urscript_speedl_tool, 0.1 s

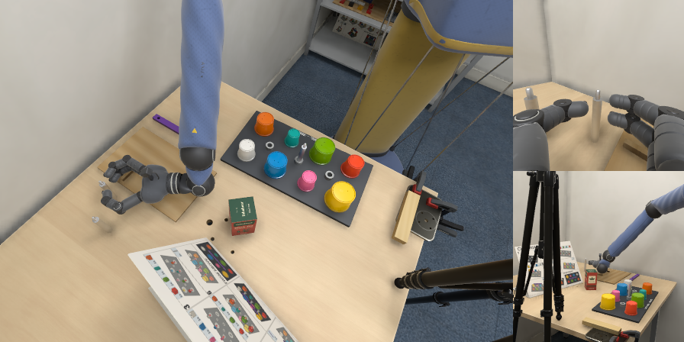R -368 703 337, -100 10 -1, -2 -1 100, 30, tips 0 -27 159, 15 25 160, -15 26 161. Base. Camera 783, 6 87 49, 100 -7 0

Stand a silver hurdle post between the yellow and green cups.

speedl(in_tool([0.064, 0.006, -0.052, 0.01, -0.30, 0.01]), a=5)
rq_move(205)
set_thumb([0.000, 0.000, 0.000])
set_index([0.000, 0.000, 0.000])
set_middle([0.000, 0.000, 0.000])
set_base([0.000, 0.000, 0.00])
